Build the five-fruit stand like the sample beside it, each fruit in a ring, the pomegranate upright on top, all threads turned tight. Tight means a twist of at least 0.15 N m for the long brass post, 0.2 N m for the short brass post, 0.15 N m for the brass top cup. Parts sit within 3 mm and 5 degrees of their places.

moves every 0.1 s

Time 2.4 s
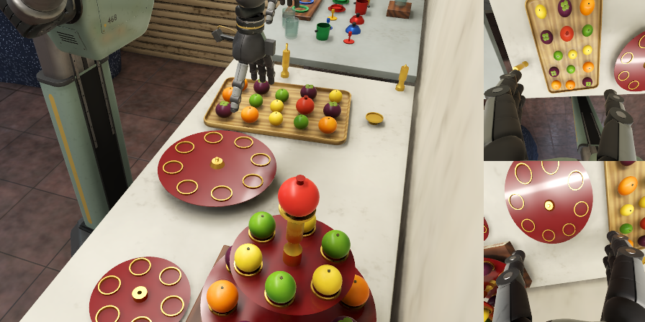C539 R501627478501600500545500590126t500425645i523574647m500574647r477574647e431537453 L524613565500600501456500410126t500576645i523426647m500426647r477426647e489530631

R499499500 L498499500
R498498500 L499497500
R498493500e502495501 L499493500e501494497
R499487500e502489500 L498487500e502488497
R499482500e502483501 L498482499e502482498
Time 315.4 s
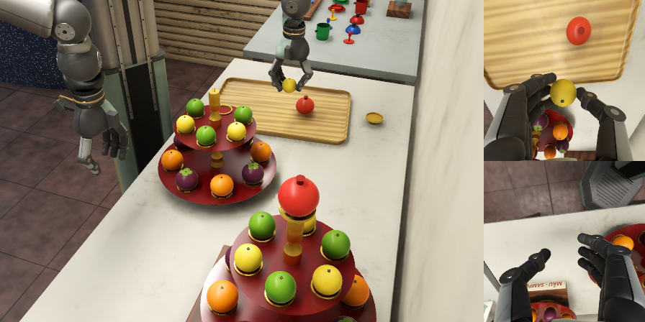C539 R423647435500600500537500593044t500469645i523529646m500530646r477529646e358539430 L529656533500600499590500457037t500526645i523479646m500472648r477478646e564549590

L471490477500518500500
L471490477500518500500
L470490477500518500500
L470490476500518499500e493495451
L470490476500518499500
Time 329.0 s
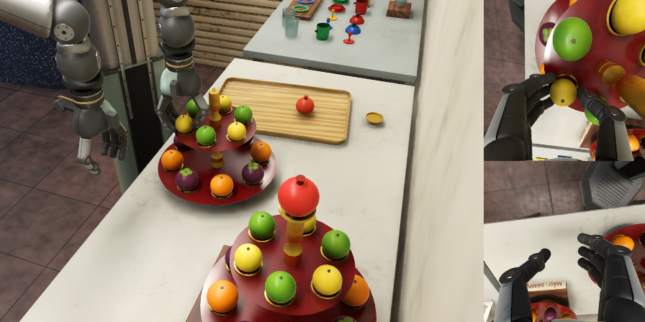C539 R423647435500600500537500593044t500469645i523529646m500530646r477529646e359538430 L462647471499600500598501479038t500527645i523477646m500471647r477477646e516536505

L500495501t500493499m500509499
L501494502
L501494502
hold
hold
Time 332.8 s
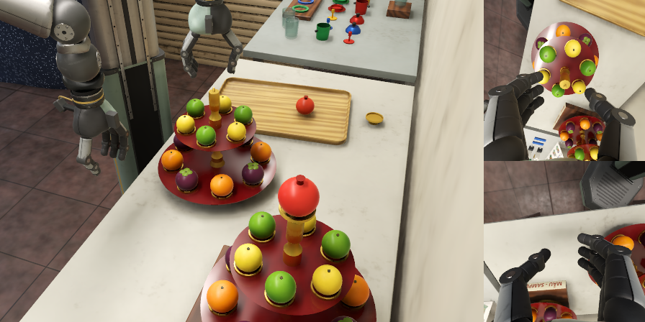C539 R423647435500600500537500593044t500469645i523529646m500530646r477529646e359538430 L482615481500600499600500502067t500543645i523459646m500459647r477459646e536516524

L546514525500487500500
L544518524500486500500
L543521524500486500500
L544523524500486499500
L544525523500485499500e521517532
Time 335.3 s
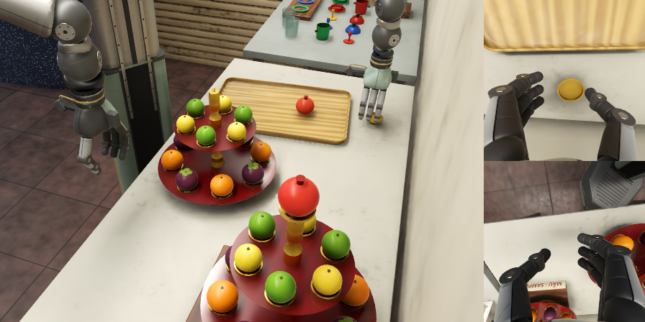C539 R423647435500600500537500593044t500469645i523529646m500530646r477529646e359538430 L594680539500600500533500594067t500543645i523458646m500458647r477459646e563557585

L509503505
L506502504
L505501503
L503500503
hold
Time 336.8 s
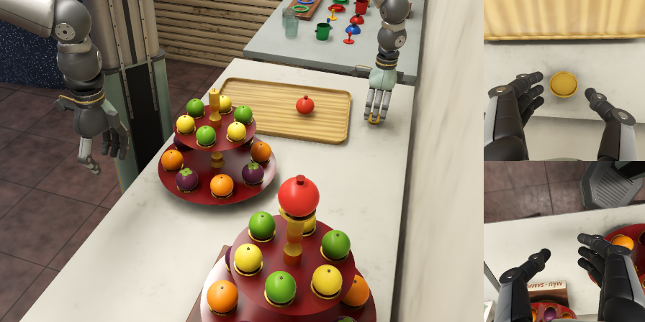C539 R423646435500600500537500593044t500469645i523529646m500530646r477529646e359538430 L599682542501600500533500595067t500543645i523458646m500458647r477459646e563558584

L500503500
L500509501499500501500
L500512501
L500510500
L499506500
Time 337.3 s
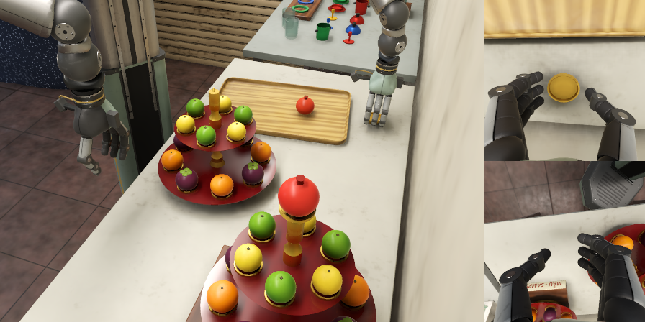C539 R423646435500600500537500593044t500469645i523529646m500530646r477529646e359538430 L599687541500600499533501595067t500543645i523458646m500458647r477459646e562561582

hold
hold
L499499501t500498500i500502500m500502500r500502500
Lt500495500i500505500m500505500r500505500
Lt500491500i500509500m500509500r500509500
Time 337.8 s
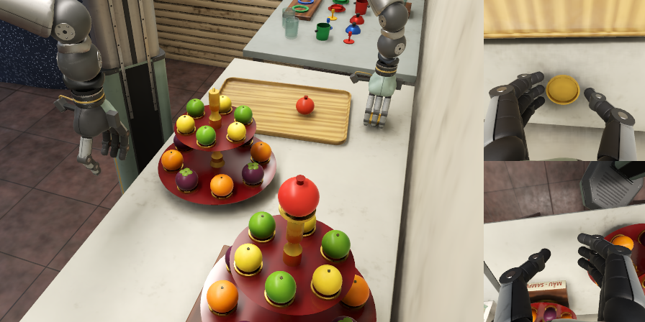C539 R423646435500600500537500593044t500469645i523529646m500530646r477529646e359538430 L599688542500600499533501595064t500542645i523460646m500460647r477460646e562562582

L499499500t500489500i500511500m500511500r500511500
Lt500488500i500512500m500512500r500512500
Lt500499500i500499500m500500499r500499500
Lt500498499i500498500m500500499r500498500
Lt500495498i500498499m500502498r500498499
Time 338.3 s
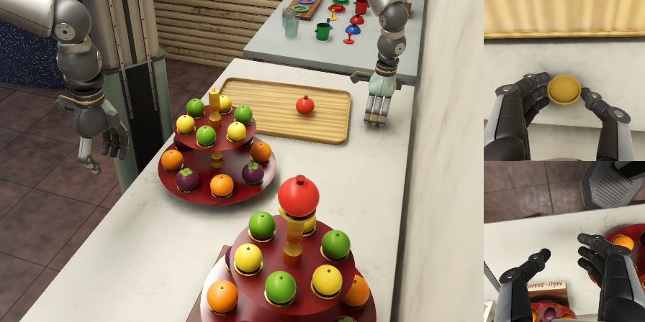C539 R423646435500600500537500593044t500469645i523529646m500530646r477529646e359538430 L599688542500600499533501595051t500534645i523468647m500466647r477468647e562562582

Lm500504499
Lt500492498i500505499m500507499r500505499
Lt500493499i500504500m500508499r500504500
hold
Lt500493499i500502500m500509499r500502500
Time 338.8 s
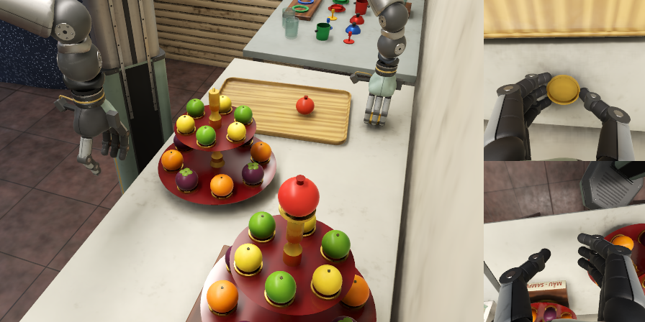C539 R423647435500600500537500593044t500469645i523529646m500530646r477529646e359538430 L599688542500600499533501595049t500532644i523471646m500466646r477472646e562562581

L499496500i500503500m500510499r500502500
L498483500
L495467499t500492499e504478512
L487457495500499500500e505473514
L477454490
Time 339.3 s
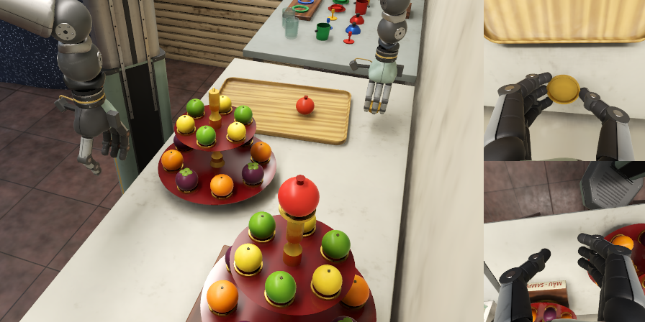C539 R423646436500600500537500593044t500469645i523529646m500530646r477529646e358538430 L596674540500600499532501595048t500532645i523472646m500466647r477474646e564554587

L469457485500499500500
L466462483500498500500
L464466482501498500500
L461467480501498500500
L459469479500497501500
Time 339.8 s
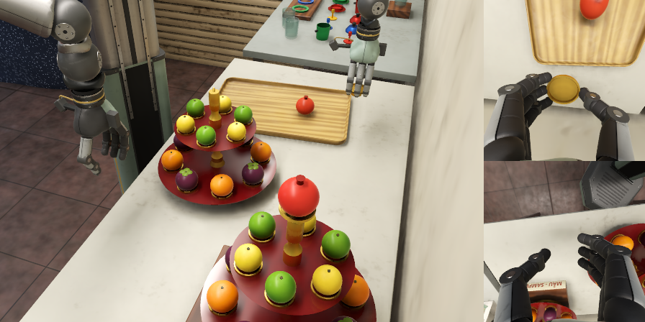C539 R423647435500600500537500593044t500469645i523529646m500530646r477529646e359539430 L577654529500600499528501596048t500532645i523472646m500466647r477474646e564546593

L460472480500497501500e502489489
L459473479500498500500
L458474478500498500500
L457476478501498501500
L457476478501497501500
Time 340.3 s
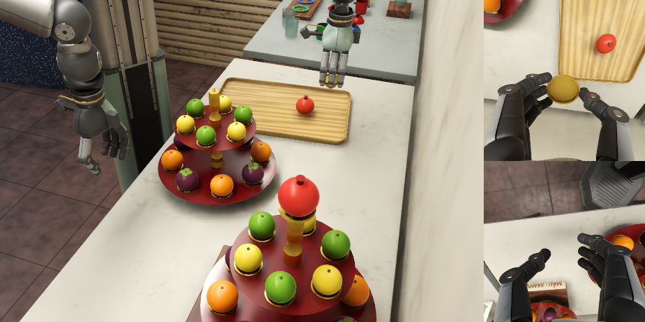C539 R423647435500600500537500593044t500469645i523529646m500530646r477529646e359538430 L557642518500600499524501597048t500532645i523472646m500466647r477474646e564541586

L456476478500497500500e499487469
L456478478500497500500e497481465
L456479478e494476460
L456479478500498501500e492477461
L456479477500497501500e489479459
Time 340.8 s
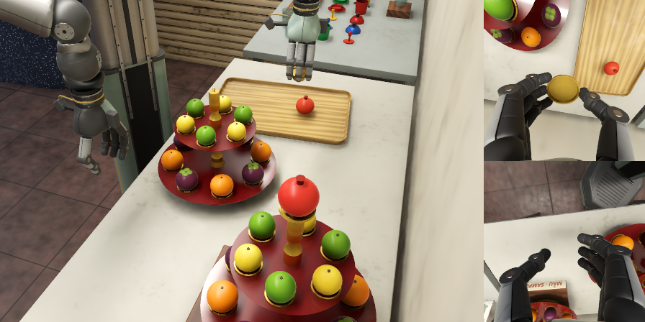C539 R423647435500600500537500593044t500469645i523529646m500530646r477529646e359538430 L531629504500600499519501598048t500532645i523472646m500466647r477474646e562531567

L456482478500497500500e485477457
L456482478500498500500e482478457
L455482477500498501500e481484459
L454483477500497501500e477483459
L455484478e472479460
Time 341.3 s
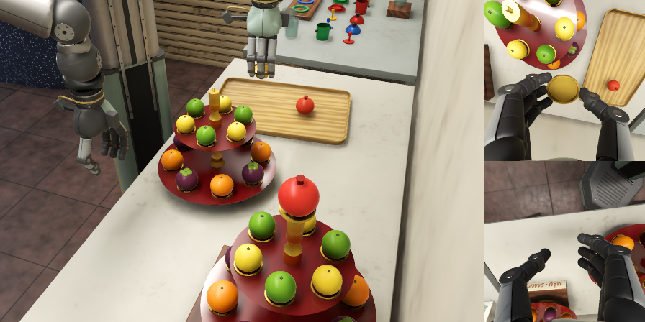C539 R423647435500600500537500593044t500469645i523529646m500530646r477529646e359538430 L509621492500600500514500599048t500532645i523472646m500466647r477474646e552520545

L455486478500498500500e471484461
L455488477e471493462
L456491477499498500500e471497465
L459494479e471500468
L470499485e479502477
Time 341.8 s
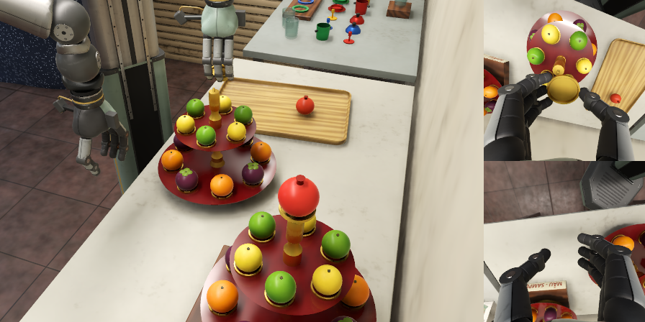C539 R422647435500600500537500593044t500469645i523529646m500530646r477529646e358539430 L483615478501600499511501599048t500532645i523472646m500466647r477474646e536515525

L482503492500500501500i500503499
L493503498
hold
L500499502
hold
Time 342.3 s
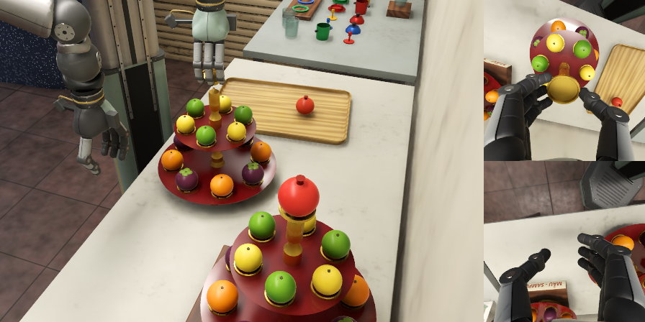C539 R423647435500600500537500593044t500469645i523529646m500530646r477529646e359538430 L480616476500600500511500599048t500532645i523472646m500466647r477474646e532516521

hold
hold
L501499502
L502499503
hold
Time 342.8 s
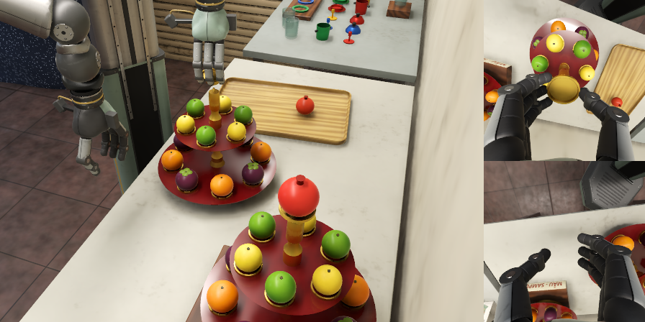C539 R423647435500600500537500593044t500469645i523529646m500530646r477529646e359538430 L480616477500600500511500599048t500532645i523472646m500466647r477474646e533516521

L501499502
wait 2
L501500502
L502502502
L502504503
L501504502
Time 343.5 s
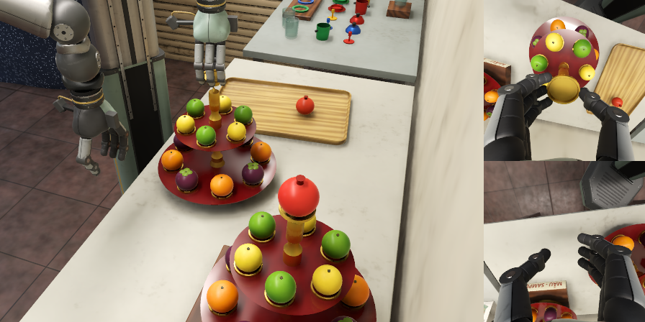C539 R422647435500600500537500593044t500469645i523529646m500530646r477529646e359538430 L481617477500600500511500599048t500532645i523472646m500466647r477474646e533516521

L500504502
L500504502
L500504502
L500504501
L500505501
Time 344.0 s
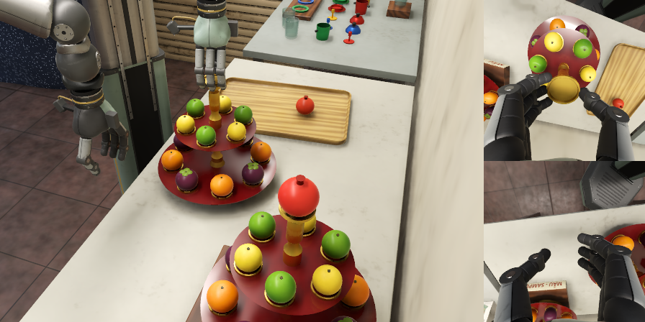C539 R423647435500600500537500593044t500469645i523529646m500530646r477529646e359538430 L481620477500600500511500599048t500532645i523472646m500466647r477474646e533518520

L500505502
L500504503
hold
hold
hold
L501501502500502500500
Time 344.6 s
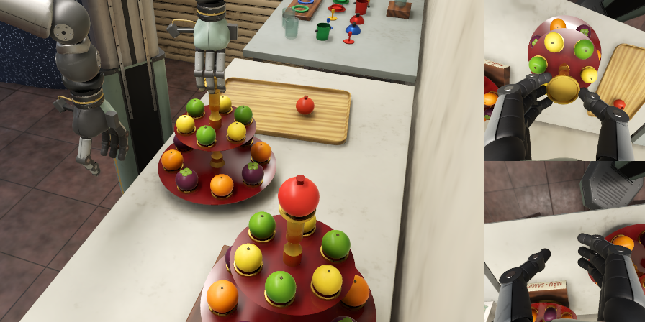C539 R422647435500600500537500593044t500469645i523529646m500530646r477529646e359538430 L481622477500600499511501599048t500531645i523472646m500466647r477474646e533519520

L501501502500514500500
L501501502500528500500e495493499
L501501502500542499500
L501501502500552499500
L501501502501555499500e493489498
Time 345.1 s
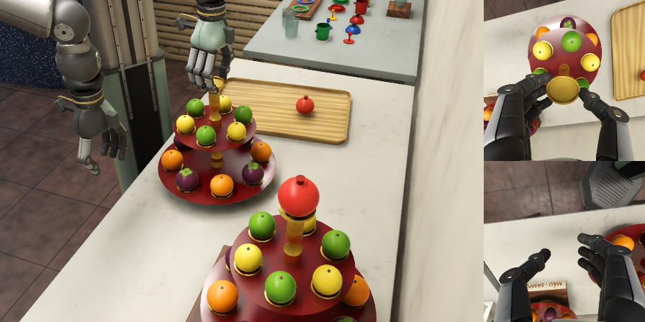C539 R422647435500600500537500593044t500469645i523529646m500530646r477529646e359539430 L481622476500600499565501576048t500531645i523472646m500466647r477474646e531515520

L501501502501555499500
L501501503500555499500
L501501503500556500500e491488499
L501501503500556499500
L501501503500557499500
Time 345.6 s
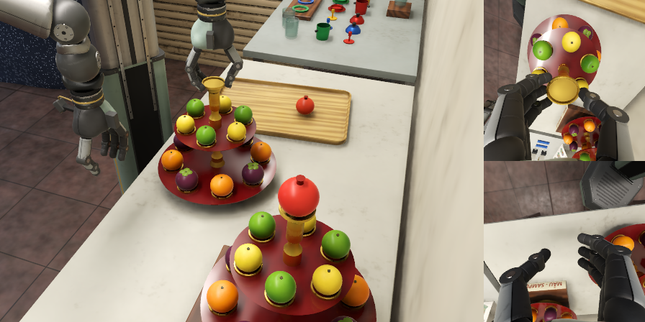C539 R422647435500600500537500593044t500469645i523529646m500530646r477529646e359538430 L481622476499600499600501495048t500531645i523472646m500465647r477474646e527508520

L501501503500557499500e489489498
L501501503500557499500
L501501503500557499500e486488498
L501501503500556499500
L501501503500556499500
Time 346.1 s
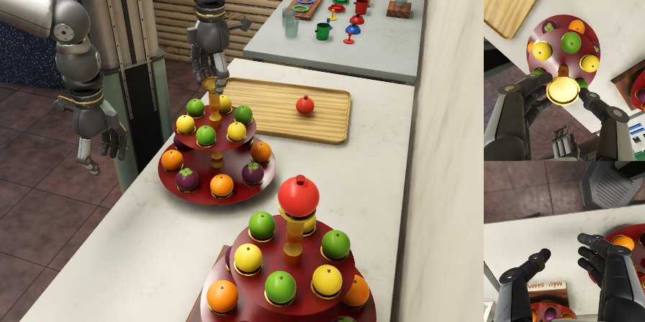C539 R422647435500600500537500593044t500469645i523529646m500530646r477529646e359539430 L480622475500600499536499407048t500531645i523473646m500466647r477474646e521502520

L501501504500556499500e486488498
L501501504500555499500e484488498
L501501503500556499500e485490498
L501501503500556500500e495498499
L501501504500555500500
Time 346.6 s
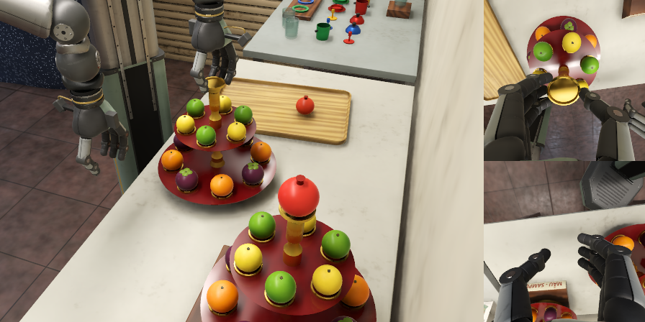C539 R422647435500600500537500593044t500469645i523529646m500530646r477529646e359538430 L480622476500600499438499422048t500532645i523473646m500466646r477474646e515496520

L502501503500557500500e498500499
L501501503500557499500e498501498
L501501503500556499500e501503498
L501501503500556500500
L501501503500555500500e501502499
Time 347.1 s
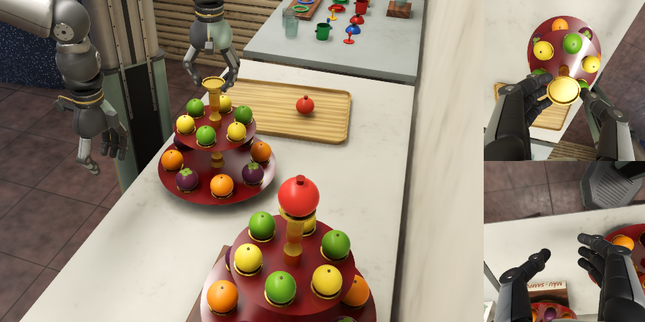C539 R423647435500600500537500593044t500469645i523529646m500530646r477529646e359538430 L480622476500600499400500504048t500532645i523473646m500466646r477474646e514495520

L501501503500555500500t500494499m500507500e502503499
L501502503500547500500t500498500i500501500m500502500
L501501503500537500500t500501500i500499500m500500499
L501501503500520500500m500499500r500499500
L501501503500505500500t500501500i500499500r500498500
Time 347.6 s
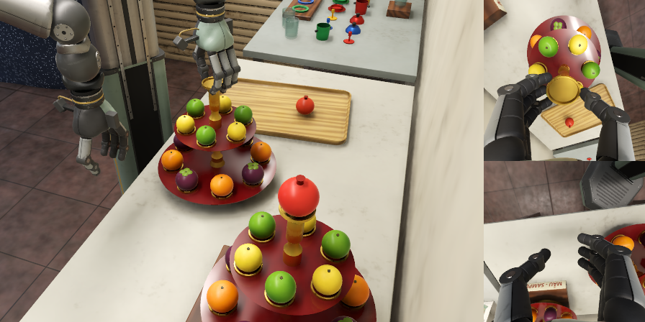C539 R422647435500600500537500593044t500469645i523529646m500530646r477529646e359538430 L480622477500600500437500578051t500533645i523472646m500465646r477474646e513494520

L500500502500490500500t500501500i500499500
L500499502500477500500t500504500i500497500m500498500r500496500
L500499501500462500500t500507500i500491500m500494500r500491500
L500499501500450500500t500507500i500490501m500492500r500490501
L500499501500446500500m500495500r500491501
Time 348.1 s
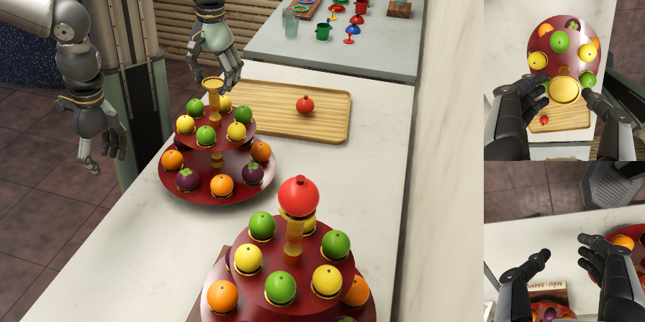C539 R423647435500600500537500593044t500469645i523529646m500530646r477529646e359538430 L480622477500600500406500535061t500538645i523465646m500460647r477466646e517498519

L500500501500445500500m500499500e511512499
L500500500499446500500m500502500
L500499500499444500500m500503500
L501499501500444501500
L501499502500445501500e510513499
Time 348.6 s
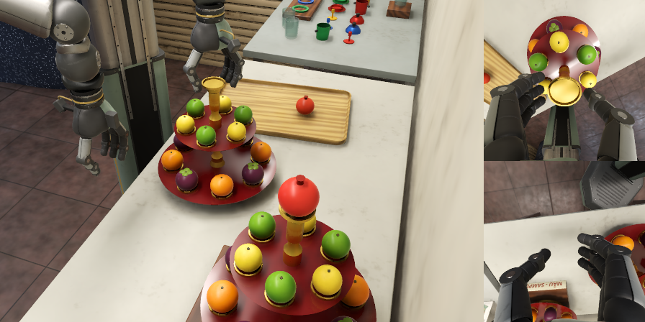C539 R422647435500600500537500593044t500469645i523529646m500530646r477529646e358539430 L480622476500600499416500446064t500541645i523461647m500459647r477461647e524505520

L501499502500444500500
L500499501500444500500
L501500501500445500500
L501500501500444501500e507513500
L501499502500444501500
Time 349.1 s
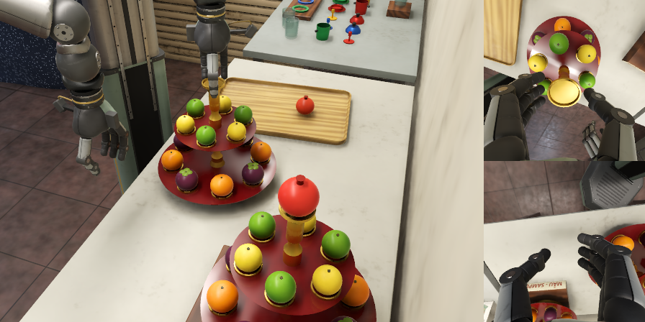C539 R422647435500600500537500593044t500469645i523529646m500530646r477529646e359538430 L481622476500600499514499401063t500541645i523461647m500460647r477461647e529512519

L501499502500444500500
L501499502500444500500
L500500502500445500500e504512498
L500500502500445501500
L501499502500445501500
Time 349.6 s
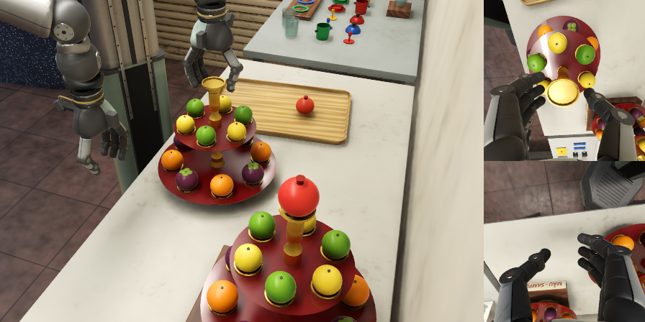C539 R423647435500600500537500593044t500469645i523529646m500530646r477529646e359538430 L481622476500600499593500463063t500541645i523461647m500460647r477461647e532519520

L501499502500444501500e504511500
L500499503500445500500e498498499
L500500503500445500500e498498499
L499499502500444500500
L499499502500444501500e500501500
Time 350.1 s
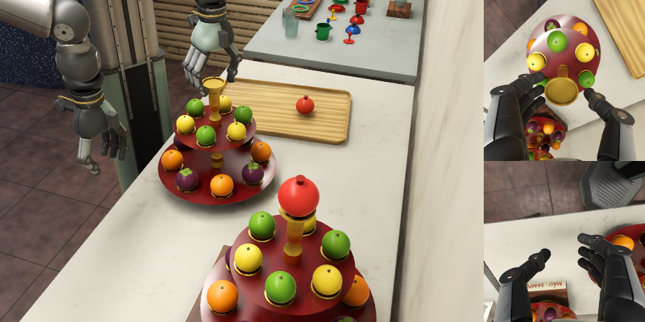C539 R423647435500600500537500593044t500469645i523529646m500530646r477529646e358538430 L481622477500600499585500553063t500541645i523461647m500460647r477461647e534521520

L500500502500445501500e499498500
L500499502500445501500
L500499502500446501500t500498500i500502500m500502500r500502500
L500500502500455500500t500495500i500505500m500505500r500505500e501504499
L500500502500468500500t500491500i500509500m500509500r500509500e496492499
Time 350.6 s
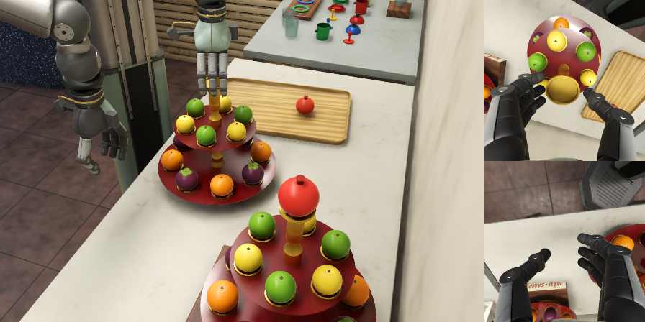C539 R423647435500600500537500593044t500469645i523529646m500530646r477529646e359538430 L481622477499600500500500600062t500541645i523461647m500461647r477461647e534523520

L499499501500483500500t500489500i500511500m500511500r500511500
Lt500495500i500503500m500503500r500503500
Lt500499499i500499499m500500499r500499499
Lt500497499i500498500m500503499r500498500
Lt500495498i500500499r500501499
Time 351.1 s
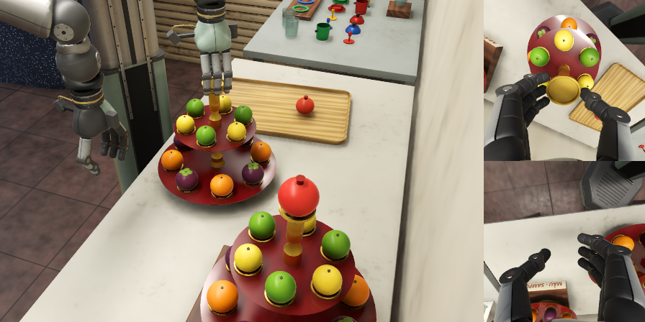C539 R423647435500600500537500593044t500469645i523529646m500530646r477529646e358539430 L481622477500600500479500598051t500533645i523468646m500465647r477468647e533521520

L500499502t500495499m500505499
L500499502500502500500t500493499i500505500m500508499r500505500
L500499502500511500500i500504500m500509499r500504500
L501499502499524500500t500493499i500504500e497493500
L501499502499539500500t500492499i500504500m500510499r500503500
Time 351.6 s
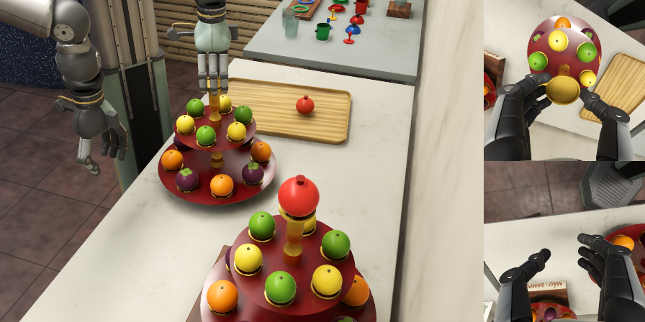C539 R423647435500600500537500593044t500469645i523529646m500530646r477529646e358538430 L481623477500600499504501600049t500532644i523471646m500465647r477473646e533520520

L500499502500549500500
L500499502500554499500e493488499
L500499502500555499500i500504499m500512498
L500499502500555500500
L500499503500555500500e493488500
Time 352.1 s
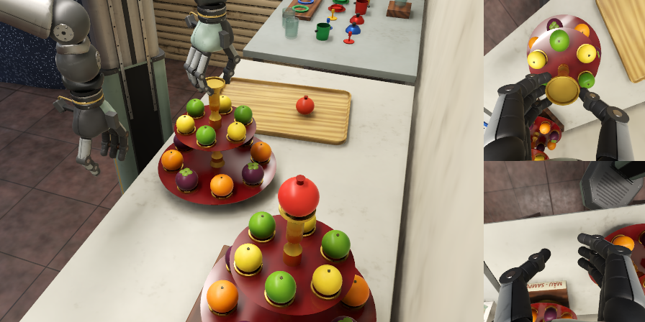C539 R422647435500600500537499593044t500469645i523529646m500530646r477529646e358538430 L481623476500600500587500550049t500531645i523471646m500465647r477474646e530514520

L500499503500555500500
L500500504500556500500e491487499
L500500504500555500500e490487499
L500499504500555499500
L500499504500556500500
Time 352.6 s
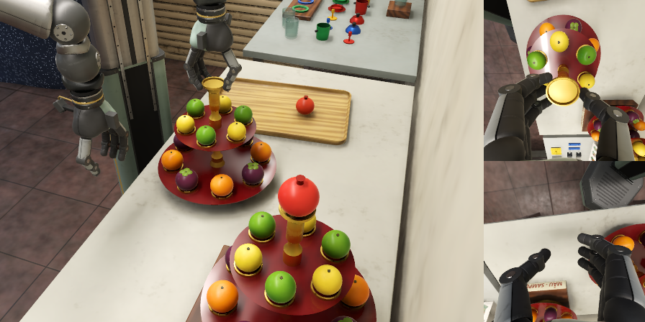C539 R422647435500600500537499593044t500469645i523529646m500530646r477529646e358538430 L481622476500600499591500459049t500532645i523473646m500465647r477474646e525506519

L500500504500555500500e491489500
L501500504500555500500e488487499
L501500504500556499500i500501500m500509498
L501500504500556499500
L501500504500556500500e488489500
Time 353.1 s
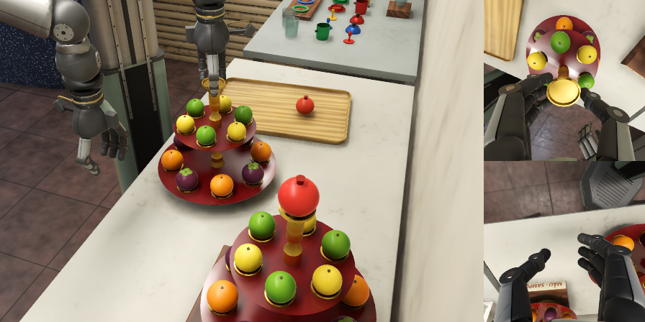C539 R422647435500600500537500593044t500469645i523529646m500530646r477529646e359538430 L480623476500600499510499401049t500533645i523474646m500467647r477474646e519500519

L501500504501555500500e486488500
L501500504500556499500e491495499
L501500504500555499500m500507499e497499499
L502499504500555499500e500501499
L502500503500555499500e500501498
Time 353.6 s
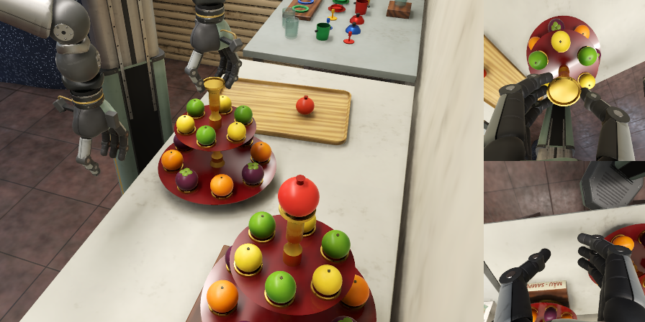C539 R423647435500600500537500593044t500469645i523529646m500530646r477529646e359538430 L480623476500600499414499449049t500533645i523474646m500467647r477474646e516496520

L502500503500556499500
L502500503500556499500e498500499
L501500503500555499500e500502499
L502500503500554500500e502503499
L502499503500553499500t500493499m500506500
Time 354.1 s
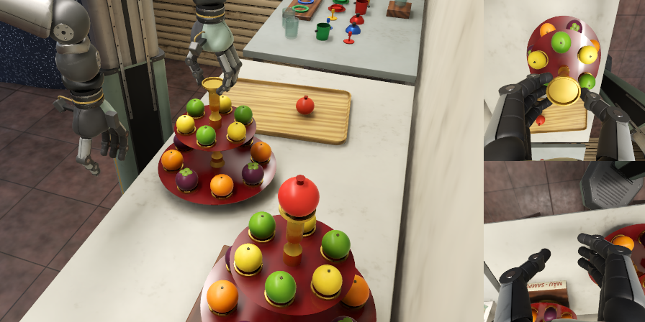C539 R422647435500600500537500593044t500469645i523529646m500530646r477529646e359538430 L480623476499600499408500540049t500532645i523473646m500466647r477474646e515496520

L502500503500543499500t500498500m500502500
L501500503500532499500t500501500i500499500m500500499r500499500
L501499502500516500500m500500499
L501499502500504500500t500502500i500499500m500500499r500498500
L501500502500489500500i500499500m500499500r500498500
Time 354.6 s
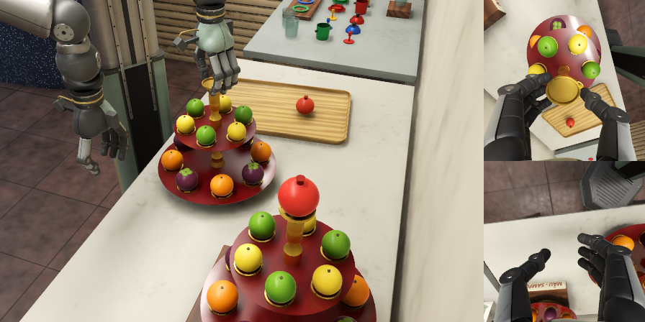C539 R422647435500600500537500593044t500469645i523529646m500530646r477529646e359538430 L480623477500600500437500578052t500534645i523472646m500464647r477473646e512494519

L500500502500476500500t500504500i500497500m500497500r500496500
L500499501500462500500t500507500i500490500m500494500r500491500
L500498501500451500500t500507500i500488500m500494500r500489500
L500499501500445500500t500505500i500492500m500497500
L501500501500445500500
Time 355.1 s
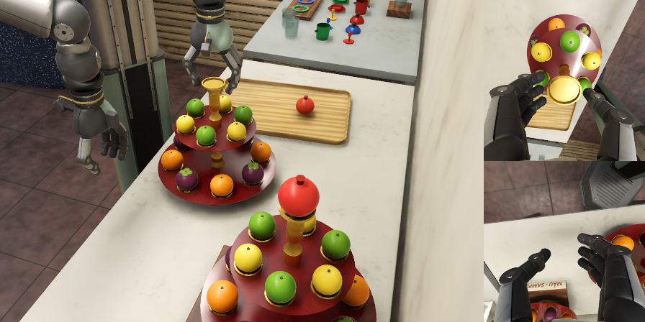C539 R423647435500600500537500593044t500469645i523529646m500530646r477529646e359538430 L480623477500600500400500504064t500540645i523461646m500459647r477462646e518499519

L501499501499445500500m500502500e511512500
L500499501499445500500
L500499501500445501500
L500499501500445501500
L501500502500445500500e508512499
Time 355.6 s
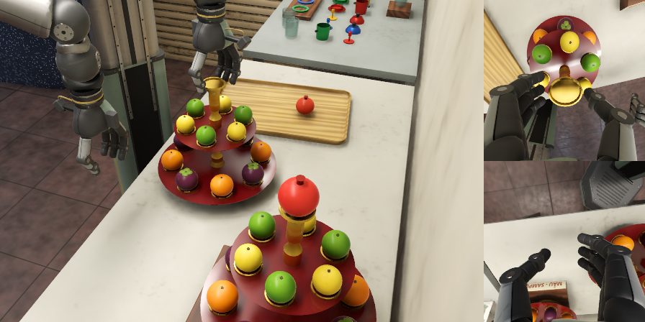C539 R423647435500600500537500593044t500469645i523529646m500530646r477529646e358538430 L480623476500600499446499416063t500541645i523461646m500460647r477461646e525506520

L501500502500444500500
L501499501500445500500
L500499501500445501500
L500499502500446501500e506512499
L501499502500444500500
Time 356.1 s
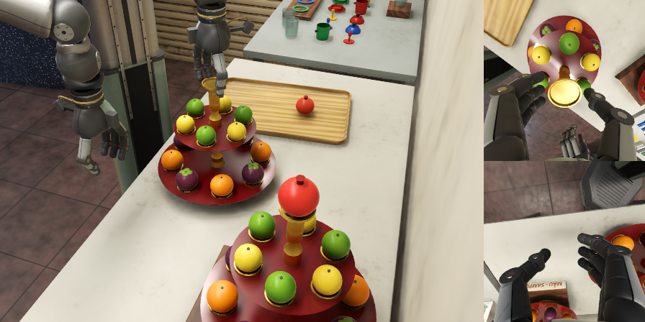C539 R423647435500600500537500593044t500469645i523529646m500530646r477529646e358538430 L481623476499600499535500406063t500541645i523461646m500460647r477461646e530513520

L501499501500444500500
L501500502500445501500
L501500502500445501500e505511500
L501499502500445500500
L499499502500445500500
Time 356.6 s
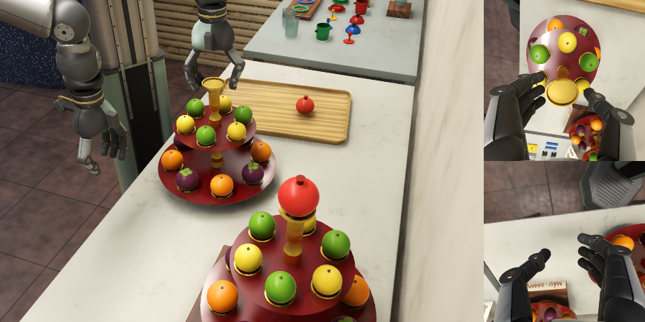C539 R423647435500600500537500593044t500469645i523529646m500530646r477529646e359538430 L481623476500600499600500494063t500541645i523461646m500460647r477461646e533519520

L499499503500445501500e500505499
L500500502500444501500e499498500
L501499502500445500500
L500499502500445501500e499502499
L500499502500445501500e499498500
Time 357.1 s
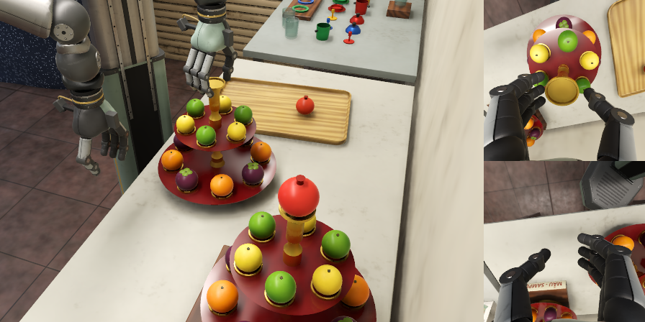C539 R423647435500600500537500593044t500469645i523529646m500530646r477529646e359538430 L481623477500600499556501583063t500541645i523461646m500460647r477461646e533521520

L500499502500444501500
L499500502500446501500t500498500i500502500m500502500r500502500e504510500
L500500502500457500500t500495500i500505500m500505500r500505500
L500499502500468500500t500491500i500509500m500509500r500509500
L500499502500484500500t500489500i500511500m500511500r500511500
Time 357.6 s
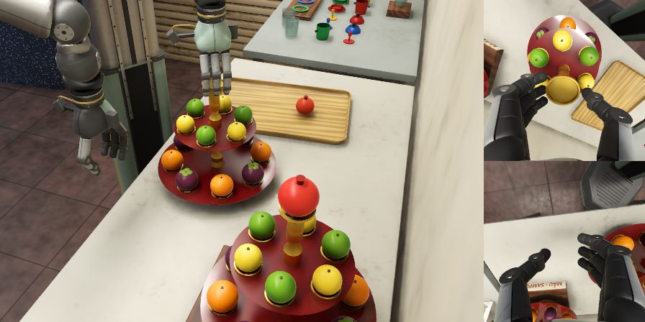C539 R423647435500600500537500593044t500469645i523529646m500530646r477529646e359538430 L480623477500600499483501599056t500538645i523465646m500464647r477465646e534524520

Lt500498500i500499500m500501500r500499500
L500499502500499500500t500499499i500498500m500501499r500498500
Lt500497499i500498500m500502499r500498500
Lt500494498i500502499m500504499r500502499
Li500502500
L500499502500502500500t500493499i500505500m500508500r500505500
